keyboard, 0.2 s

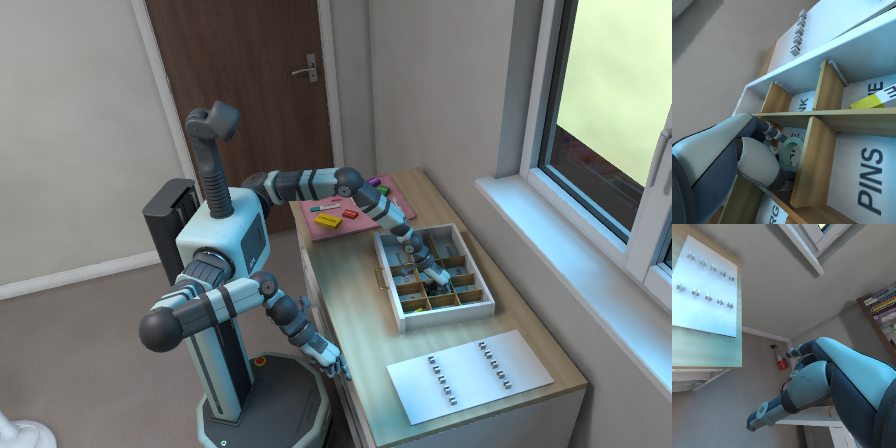R -105 1034 791, 1 100 0, 87 -1 -49, 61, tips 13 -11 103, 12 90 104, 5 37 62, -8 34 55. L 223 1264 1243, -1 100 1, -88 -1 48, 32, tips 12 -9 105, 12 -69 105, 6 -36 62, -8 -34 55. Base. Camera 2025, -5 60 79, 100 9 0

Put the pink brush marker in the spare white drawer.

R> x1 L> d1 r15
